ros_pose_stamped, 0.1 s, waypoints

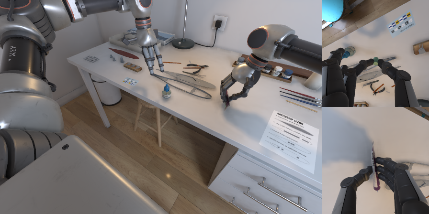R 630 73 43, -13 22 -97, -29 92 25, 6, tips 0 -13 145, 23 9 146, 0 10 146, -23 12 146. L 563 422 111, 0 -11 -99, 48 87 -10, 6, tips 0 13 144, 23 -78 145, 0 -10 146, -23 -78 145. Camera 116 47 426, 57 40 -71, 57 -82 0
right_pose: {position: {x: 0.6303, y: 0.0727, z: 0.0431}, orientation: {x: 0.153, y: -0.980, z: -0.119, w: 0.049}}
right_gripper: {position: 0.0062}
right_thumb: {thumb_x: 0.0000, thumb_y: -0.0135, thumb_z: 0.1449}
right_index: {index_x: 0.0230, index_y: 0.0090, index_z: 0.1460}
right_middle: {middle_x: 0.0000, middle_y: 0.0105, middle_z: 0.1464}
right_ring: {ring_x: -0.0230, ring_y: 0.0122, ring_z: 0.1463}
left_pose: {position: {x: 0.5632, y: 0.4223, z: 0.1106}, orientation: {x: 0.245, y: 0.968, z: -0.055, w: 0.015}}
left_gripper: {position: 0.0057}
left_thumb: {thumb_x: 0.0000, thumb_y: 0.0135, thumb_z: 0.1440}
left_index: {index_x: 0.0230, index_y: -0.0778, index_z: 0.1448}
left_middle: {middle_x: 0.0000, middle_y: -0.0099, middle_z: 0.1459}
left_ring: {ring_x: -0.0230, ring_y: -0.0777, ring_z: 0.1449}

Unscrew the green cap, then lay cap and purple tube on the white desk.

right_pose: {position: {x: 0.6303, y: 0.0719, z: 0.0234}, orientation: {x: 0.156, y: -0.979, z: -0.120, w: 0.047}}
right_gripper: {position: 0.0000}
right_thumb: {thumb_x: 0.0000, thumb_y: 0.0109, thumb_z: 0.1327}
right_index: {index_x: 0.0230, index_y: -0.0034, index_z: 0.1405}
right_middle: {middle_x: 0.0000, middle_y: -0.0052, middle_z: 0.1394}
right_ring: {ring_x: -0.0230, ring_y: -0.0023, ring_z: 0.1402}
left_pose: {position: {x: 0.5580, y: 0.4374, z: 0.0493}, orientation: {x: 0.321, y: 0.947, z: -0.001, w: 0.000}}
left_gripper: {position: 0.0000}
left_thumb: {thumb_x: 0.0000, thumb_y: -0.0003, thumb_z: 0.1377}
left_middle: {middle_x: 0.0000, middle_y: 0.0121, middle_z: 0.1348}
left_ring: {ring_x: -0.0230, ring_y: -0.0777, ring_z: 0.1448}
